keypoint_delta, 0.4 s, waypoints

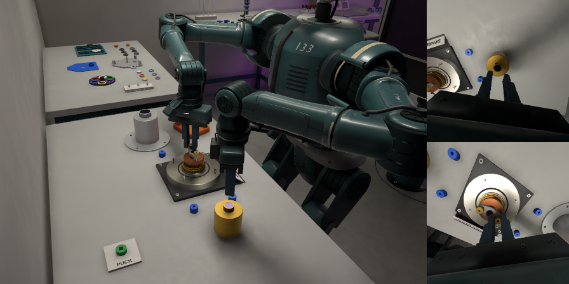R -53 493 816, 0 100 0, -94 0 35, 13. L 48 464 592, 0 100 0, -7 0 -100, 23. Base. Camera 593, 1 51 86, 100 -2 0

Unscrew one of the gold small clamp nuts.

R500500500499500474500500526 B500500500
